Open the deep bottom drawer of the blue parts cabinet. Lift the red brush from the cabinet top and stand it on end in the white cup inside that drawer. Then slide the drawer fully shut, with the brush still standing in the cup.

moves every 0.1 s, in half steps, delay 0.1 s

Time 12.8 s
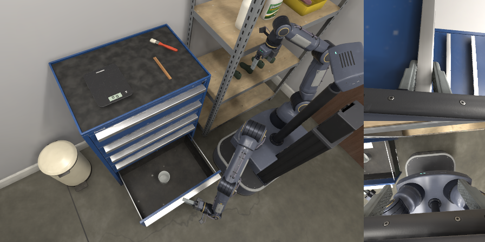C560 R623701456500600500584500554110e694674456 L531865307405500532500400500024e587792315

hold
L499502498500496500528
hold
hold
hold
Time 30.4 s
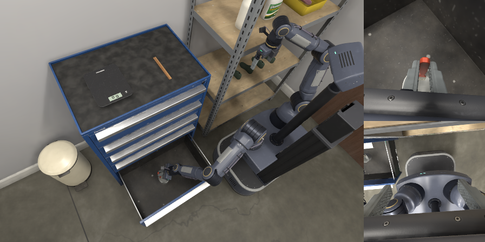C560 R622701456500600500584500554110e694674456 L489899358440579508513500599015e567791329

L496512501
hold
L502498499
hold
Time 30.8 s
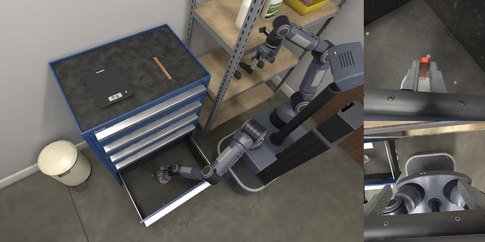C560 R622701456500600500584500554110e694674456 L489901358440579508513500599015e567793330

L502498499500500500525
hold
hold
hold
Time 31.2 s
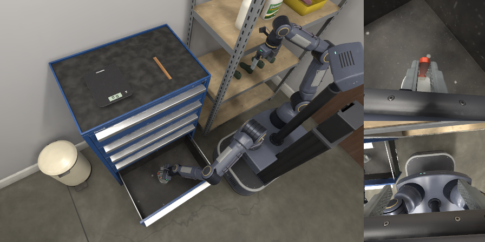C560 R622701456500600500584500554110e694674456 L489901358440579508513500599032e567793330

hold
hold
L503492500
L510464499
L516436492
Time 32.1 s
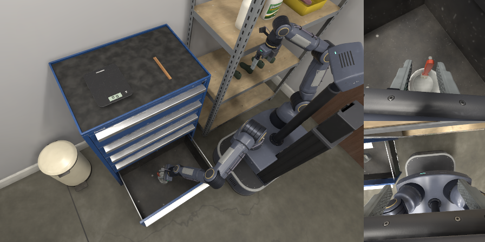C560 R622701456500600500584500554110e694674456 L489886351440579510508494599040e568777321

L470426413529486497500
L476424418530488498508
L485422416528486500500
L489422412527486501500
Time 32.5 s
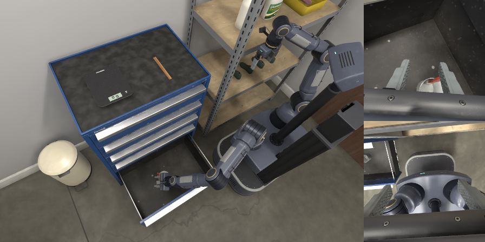C560 R622701456500600500584500554110e694674456 L483871334440577520498473596048e568763318

L494426411524484501500
L497430409521482503504
L502432405521480506500e534484475
L506438401522478510500
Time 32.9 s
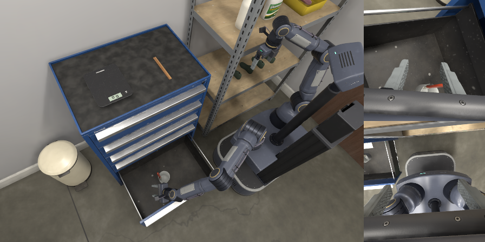C560 R622701456500600500584500554110e694674456 L482856315436573525487458590052e572756314

L509446396523476512500
L514454395522476513505
L525470396520474517500
L534488404519474520503
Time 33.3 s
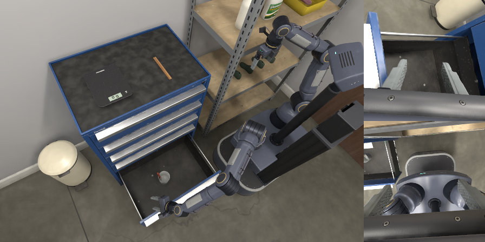C560 R622701456500600500584500554110e694674456 L485846294426563524477443579057e581758308

L546510418522474520500
L554526437525474521500
L565544462527478519500
L573552481529480520500
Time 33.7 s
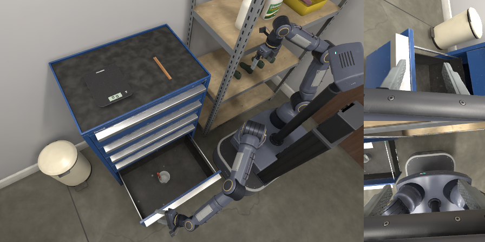C560 R623701456500600500584500554110e694674456 L494849278414548518473428563060e593772305

L573550507533486517500e551560499
L578544521534488516500e531536500
L574530532534494516500e508518504
L573518535536498515500e501514504
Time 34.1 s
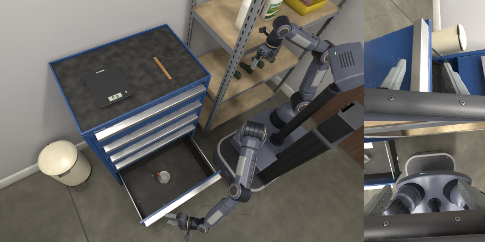C560 R623701456500600500584500554110e694674456 L510859280407533519477412542060e600780305

L572510539537502516500e504518507
L571504542535502517500e505522506
L574506545535504517500e511534509
L571510542533506517500e517546514
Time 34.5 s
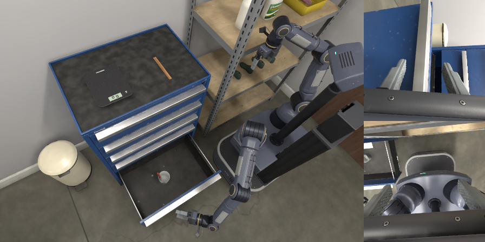C560 R623701456500600500584500554110e694674456 L525861288405516526488403519060e601784306

L568518537530506517500e521560522
L555520532521504516500e519560523
L532512520512502511500e513538518
L512504508
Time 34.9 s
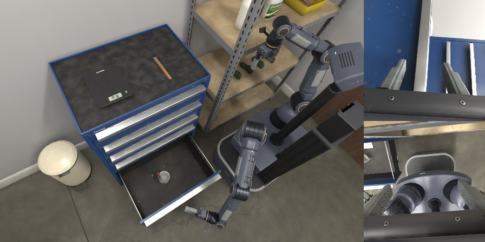C560 R623701456500600500584500554110e694674456 L537865295405501530500400501060e605795310

hold
hold
hold
hold
L484498524500500500492
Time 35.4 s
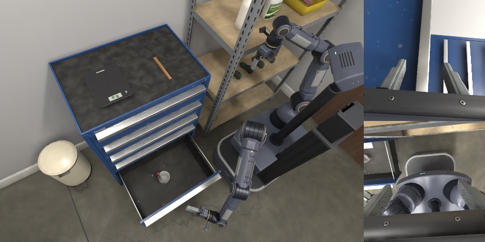C560 R623701456500600500584500554110e694674456 L538865295405499530501400500060e605795310

L470498548500500500486e465478498
L463498559e456476500
L470500551e460482505
L482498531e474490503
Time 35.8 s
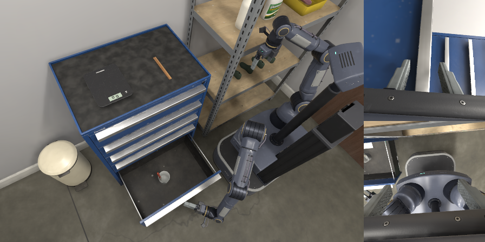C560 R622701456500600500584500554110e694674456 L532865304405499530501400500046e598791310

hold
hold
L500498500500500500460
L500498500500500500460
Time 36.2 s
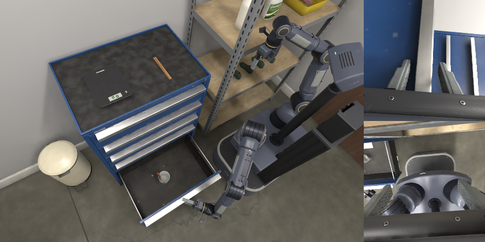C560 R623701456500600500584500554110e694674456 L531865307405500530500400500046e596791310

L500498500500500500460
hold
hold
L501500502500500500467
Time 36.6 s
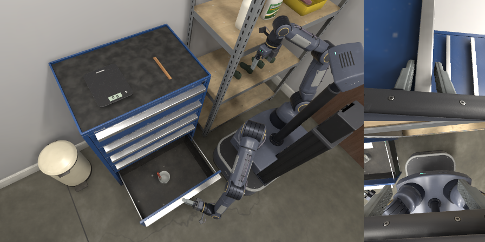C560 R622701456500600500584500554110e694674456 L530865307405500530500400500024e596791310

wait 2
L500498503
L493498514
L483498527
L470498548
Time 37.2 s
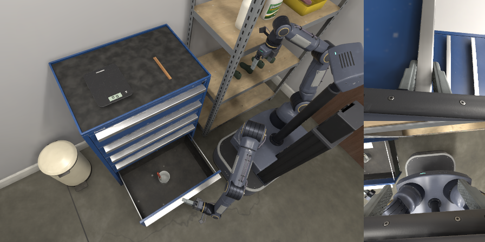C560 R623701456500600500584500554110e694674456 L529865308405500530500400500024e595790310

L460498565
L449498582
L442498593
L439498598
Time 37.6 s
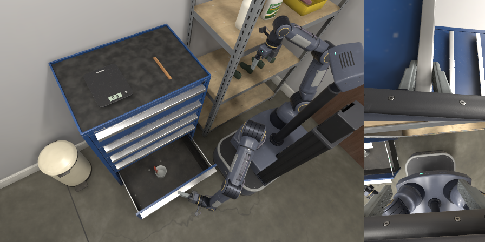C560 R623701456500600500584500554110e694674456 L520865323404500529500400500024e589788312

L440498600
L439498598
L440498597
L440498597
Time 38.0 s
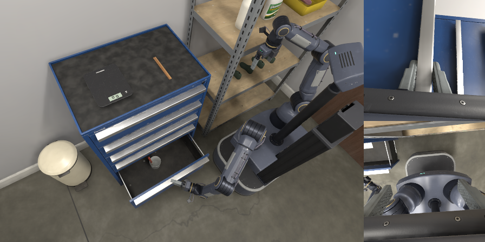C560 R623701456500600500584500554110e694674456 L508865342404500529500400500024e581789317

L440498597
L439496598
L440496597
L443496591
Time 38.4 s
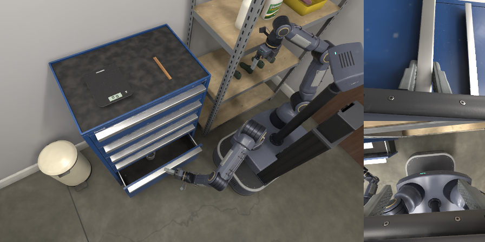C560 R622701456500600500584500554110e694674456 L495865362404500529500400500024e573793325

L450496583
L458496569e465510542
L466496557
L476496540
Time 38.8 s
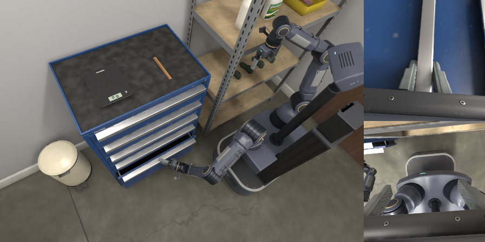C560 R622701456500600500584500554110e694674456 L486865376404500529500400500024e566796333

L483496530
L486496524
L486496524
L486496524
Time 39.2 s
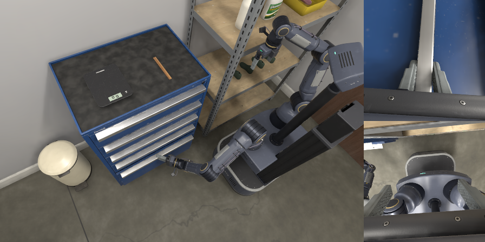C560 R622701456500600500584500554110e694674456 L483865382404500529500400500024e564797336

L488496520
L495496512
hold
hold
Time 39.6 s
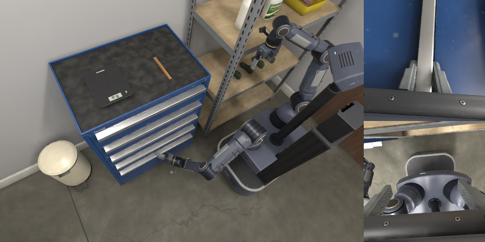C560 R622701456500600500584500554110e694674456 L481865384404500529500400500024e563797338

L500496503
L500496503500502500532
hold
hold
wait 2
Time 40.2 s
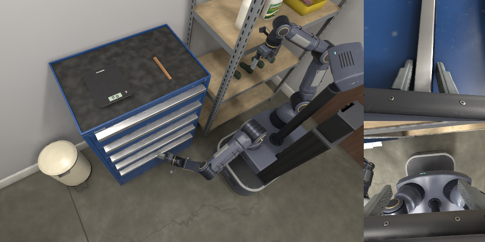C560 R622701456500600500584500554110e694674456 L481865385405500530500400500052e563797338

L502500499
L505498493500500500513
L520498471
L538496440500500500503
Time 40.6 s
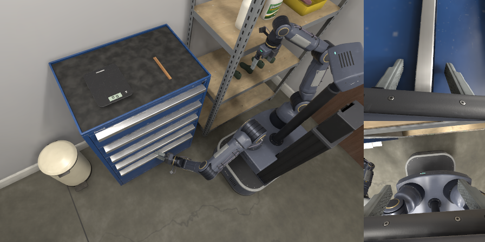C560 R622701456500600500584500554110e694674456 L482865383405500530500400500069e564797337

L550490419
L553482414
L551480421
L541482437
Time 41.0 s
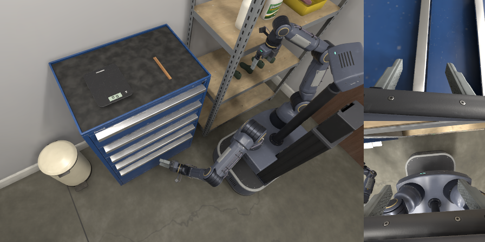C560 R622701456500600500584500554110e694674456 L493863366405500530500400500072e570791325

L526488463
hold
L500498500
hold
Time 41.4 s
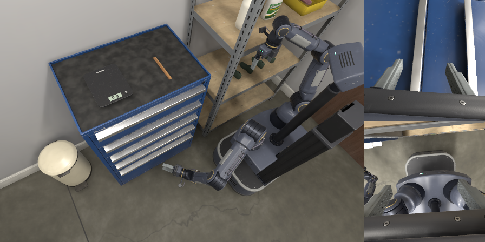C560 R622701456500600500584500554110e694674456 L496861361405500530500400500072e572789322

hold
hold
hold
hold
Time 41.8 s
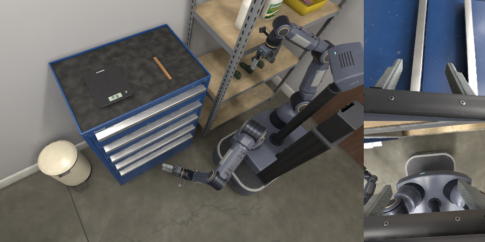C560 R622701456500600500584500554110e694674456 L496861361405500530500400500072e572789323

hold
hold
hold
hold
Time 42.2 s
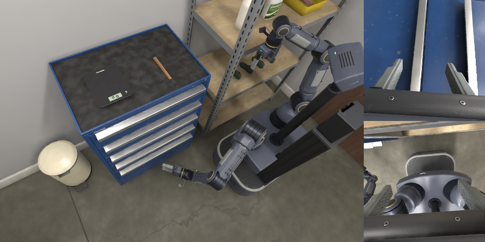C560 R622701456500600500584500554110e694674456 L496861361405500530500400500072e572789323

done
